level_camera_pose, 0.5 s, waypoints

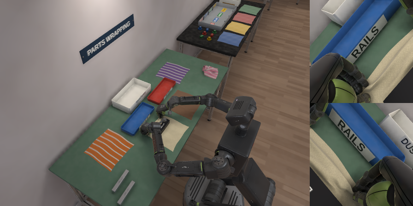R 29 1392 1153, 0 100 0, -97 0 24, 0, tips 16 40 125, 22 51 126, 5 48 125, -13 47 122, -28 49 109. L -71 1392 999, -1 100 1, 64 1 -76, 8, tips 14 -33 124, 21 -57 125, 4 -55 125, -12 -55 122, -28 -56 109. Base. Camera 1407, -1 73 69, 100 1 0
R507848538500600500403500524000t500500500i500500500m500500500r500500500l500500500 L482848500499600501564501424008t500500500i500500500m500500500r500500500l500500500 B500500500

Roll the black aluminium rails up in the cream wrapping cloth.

R508849539501600500403501524000t504536481i497480490m500490495 L482850499500600501565501424000t501490501i500510500m500508500r500508500l500507500
